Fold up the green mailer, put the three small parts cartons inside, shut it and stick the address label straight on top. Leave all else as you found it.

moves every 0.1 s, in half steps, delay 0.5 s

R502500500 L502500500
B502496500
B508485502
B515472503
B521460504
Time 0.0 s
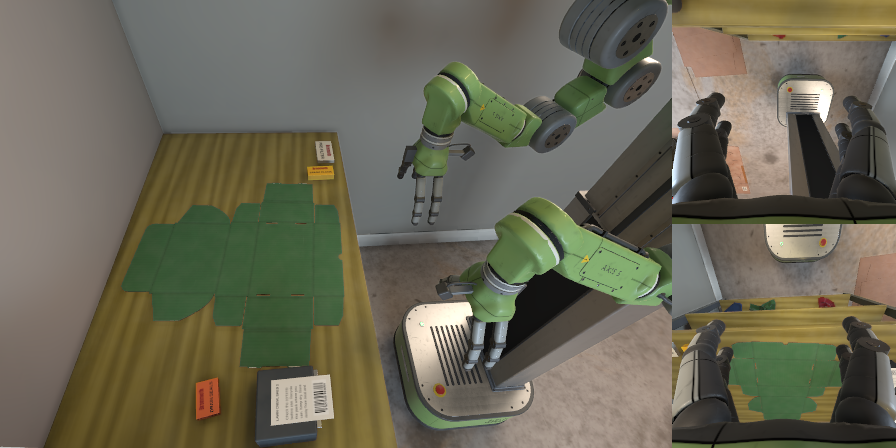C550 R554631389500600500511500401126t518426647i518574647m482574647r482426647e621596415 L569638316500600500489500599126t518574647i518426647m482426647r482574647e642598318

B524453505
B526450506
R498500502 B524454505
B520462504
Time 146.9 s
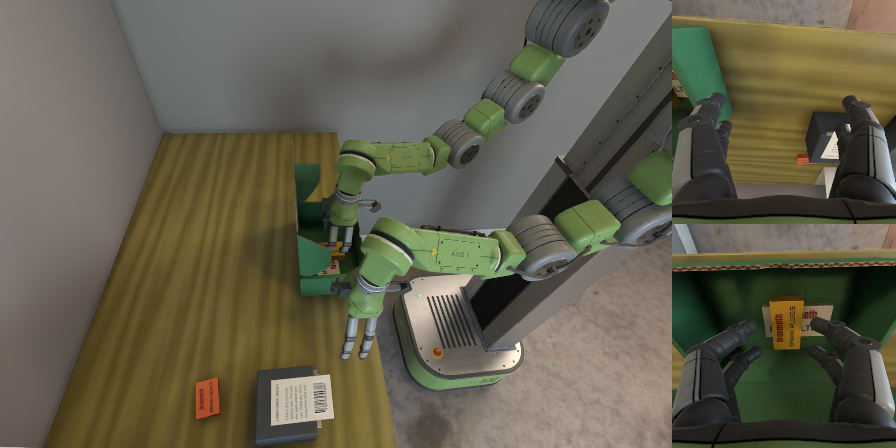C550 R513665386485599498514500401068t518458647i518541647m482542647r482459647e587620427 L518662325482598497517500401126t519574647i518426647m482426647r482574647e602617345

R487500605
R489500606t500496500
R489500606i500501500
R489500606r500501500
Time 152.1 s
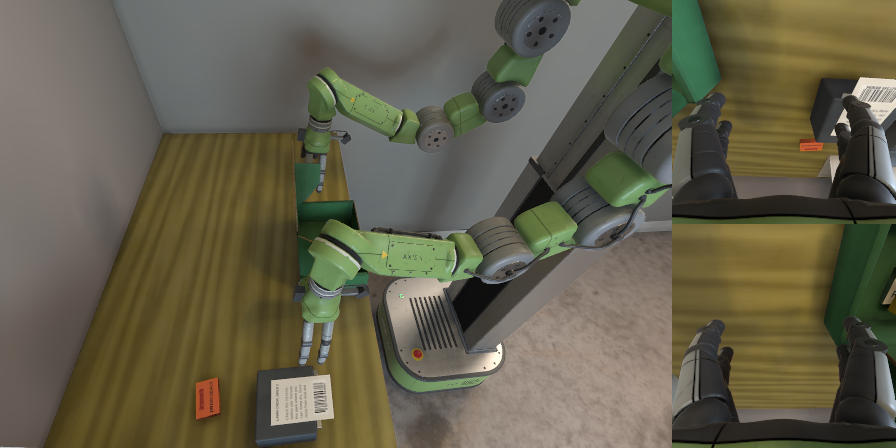C550 R490660438486599498514500401126t518425647i518574647m482574647r482426647e572623446 L497661322482598497517500401126t519574647i518426647m482426647r482574647e582617342

B505500500
B506500500
B506500500
B505500500
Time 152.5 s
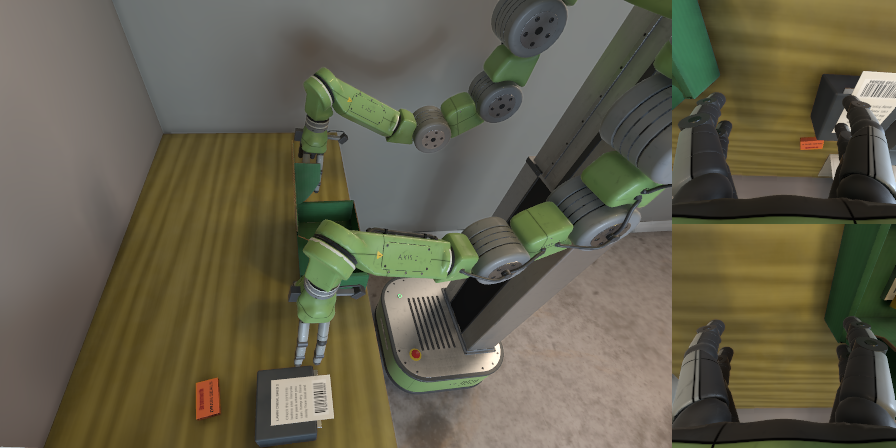C550 R488660438486599498514500401126t518425647i518574647m482574647r482426647e570623445 L495662322482598497517500401126t519574647i518426647m482426647r482574647e580617341

B505500500
B506500500
B506500500
B505500500
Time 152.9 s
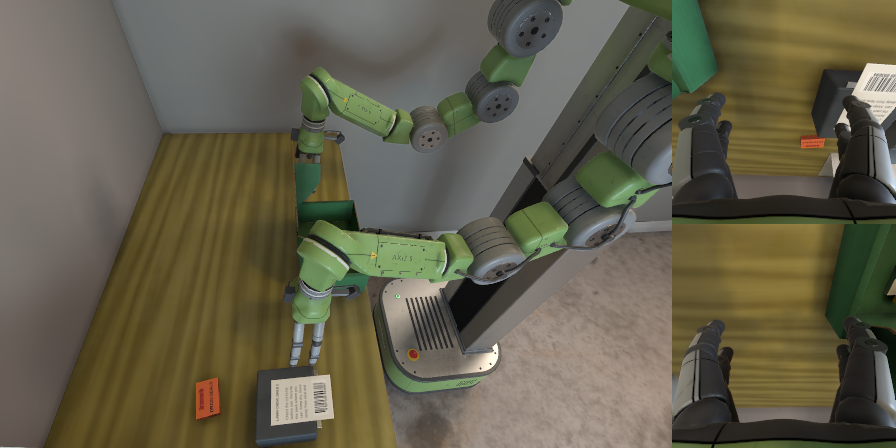C550 R486659438486599498514500401126t518425647i518574647m482574647r482426647e567623445 L493661322482598497517500401126t519574647i518426647m482426647r482574647e578617341

B505500500
B505500500
B505500500
B505500500
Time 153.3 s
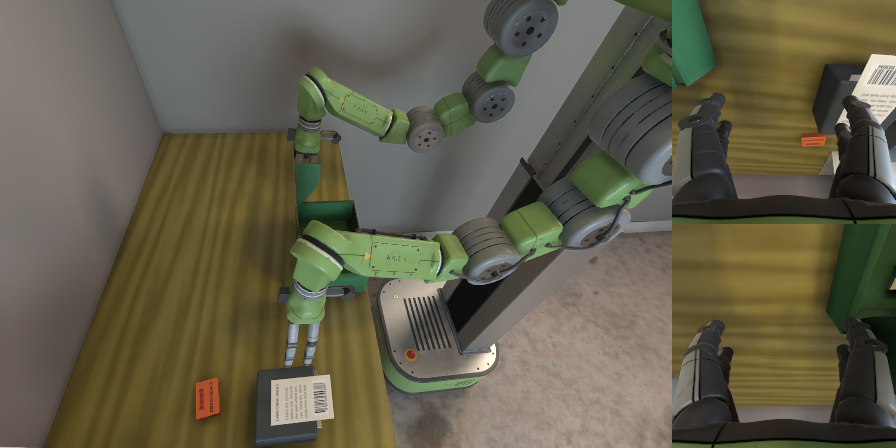C550 R484659437486599498514500401126t518425647i518574647m482574647r482426647e565623445 L490661321482598497517500401126t519574647i518426647m482426647r482574647e575617341

B505500500
B505500500
B504500500
B504500500
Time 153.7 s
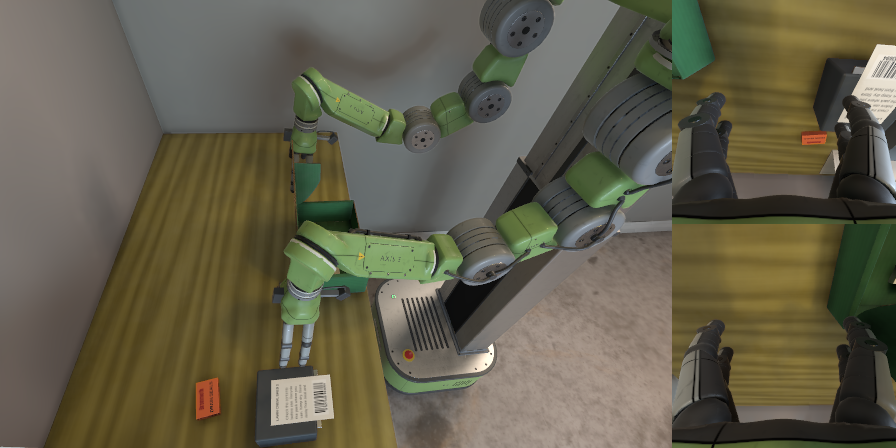C550 R481660437486599498514500401126t518425647i518574647m482574647r482426647e563623444 L488661321482598497517500401126t519574647i518426647m482426647r482574647e573617340

B504500500
B504500500
B503500500
B503500500
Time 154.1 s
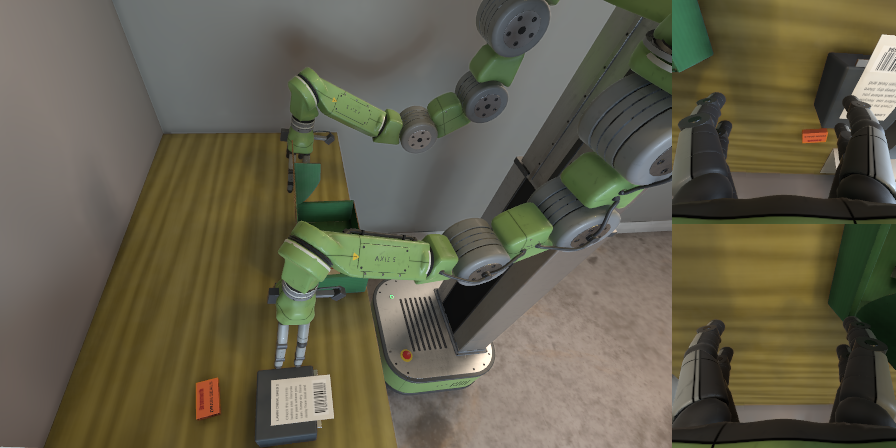C550 R479660437486599498514500401126t518425647i518574647m482574647r482426647e561623444 L486662321482598497517500401126t519574647i518426647m482426647r482574647e571617340

hold
B502500500
B502500500
hold
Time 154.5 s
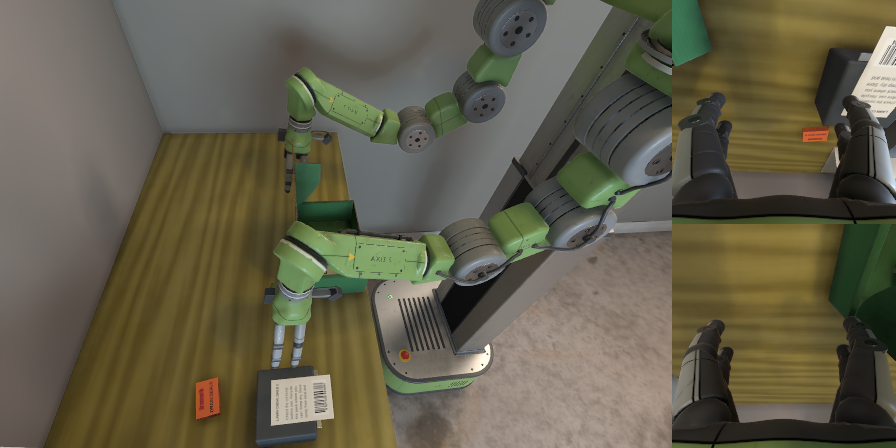C550 R478660437486599498514500401126t518425647i518574647m482574647r482426647e559623444 L485661320482598497517500401126t519574647i518426647m482426647r482574647e570617340

B501500500
hold
hold
B503500500
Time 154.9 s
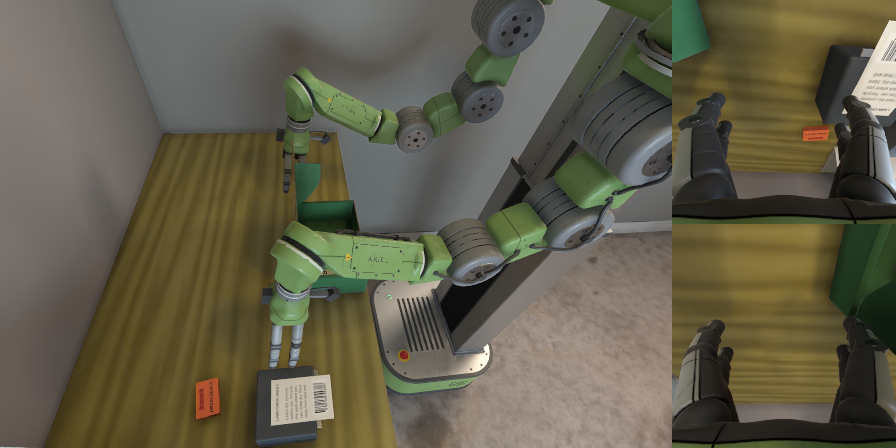C550 R477659437486599498514500401126t518425647i518574647m482574647r482426647e558623444 L484661320482598497517500401126t519574647i518426647m482426647r482574647e569617340

B511500500
B521500500
B526500501
B522500501
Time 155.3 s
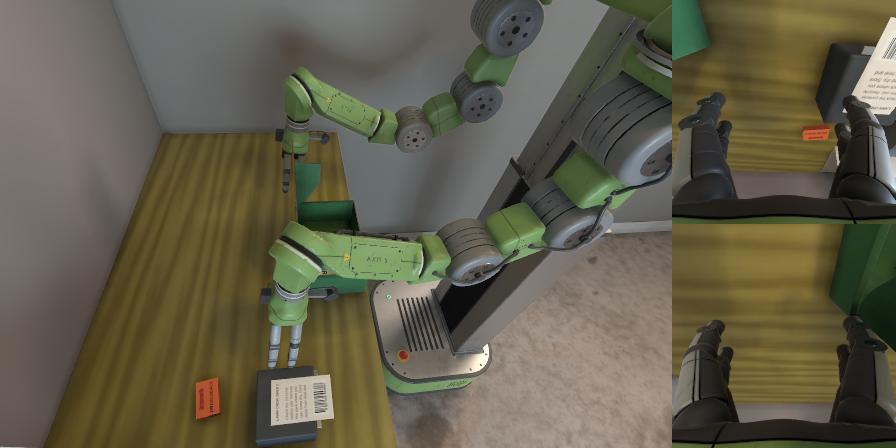C550 R477660436486599498514500401126t518425647i518574647m482574647r482426647e558623444 L483661320482598497517500401126t519574647i518426647m482426647r482574647e568617340

hold
hold
hold
hold
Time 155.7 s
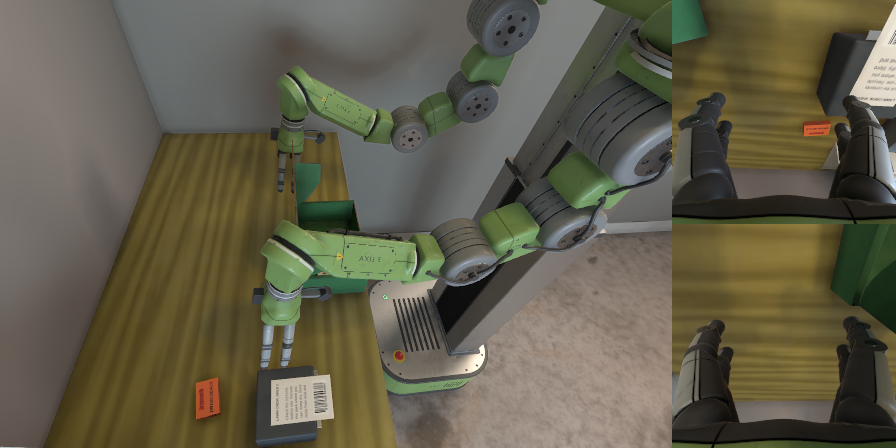C550 R470659435486599498514500401126t518425647i518574647m482574647r482426647e550623442 L477661319481598496517500401126t519574647i518426647m482426647r482574647e561617339

hold
hold
hold
hold
